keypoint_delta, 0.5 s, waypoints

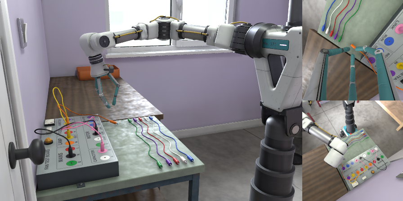R -193 365 1164, 21 97 10, -91 23 -34, 21, tips 0 -17 200, 15 8 200, -15 8 200. Base. Camera 474, 0 29 96, 100 1 0

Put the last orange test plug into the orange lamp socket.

R492581508511497504505502498t500500500i500500500m500500500 B500500500
